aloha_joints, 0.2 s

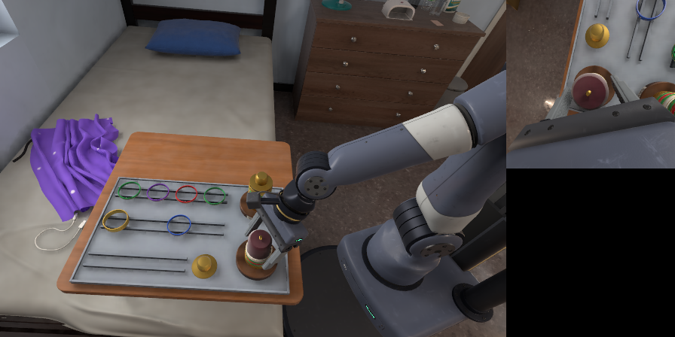R joints 20 8 115 19 35 138, 424 -85 79, 42 5 -91, 15 -99 2, 75. Torso joints 383. Base. Camera 566 165 644, -27 -62 -74, -94 33 7
[0.343, 0.147, 2.009, 0.330, 0.615, 2.414, 0.68, 0.383, 0.000, 0.000, 0.000]

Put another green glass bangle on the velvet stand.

[0.343, 0.135, 2.001, 0.321, 0.633, 2.425, 0.68, 0.383, 0.000, 0.000, 0.000]
